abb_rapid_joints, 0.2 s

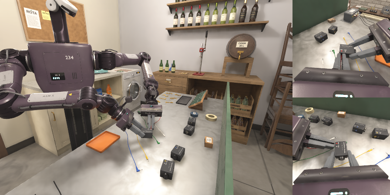R joints 63 -7 -83 78 -36 -30 -104, 439 328 47, 29 71 -65, 93 -38 0, 39. L joints 88 118 -121 126 -7 6 -115, 422 379 50, 79 -33 -52, -38 -92 0, 4. Torso joints 692. Camera 967 155 400, -89 32 -32, 34 94 1
T_ROB_R: MoveAbsJ [62.8,-7.3,-83.2,77.8,-36.0,-30.3,-103.8], vmax, fine, tool0;
T_ROB_R: g_MoveTo 39.4;
T_ROB_L: MoveAbsJ [88.3,117.8,-121.5,125.9,-7.3,6.0,-115.4], vmax, fine, tool0;
T_ROB_L: g_MoveTo 4.5;
Set_torso [692.1];

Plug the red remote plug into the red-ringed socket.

T_ROB_R: MoveAbsJ [62.9,-7.5,-83.0,77.5,-36.7,-29.1,-103.9], vmax, fine, tool0;
T_ROB_R: g_MoveTo 0.0;
T_ROB_L: MoveAbsJ [88.0,118.3,-121.4,126.0,-6.9,6.6,-115.5], vmax, fine, tool0;
T_ROB_L: g_MoveTo 0.0;
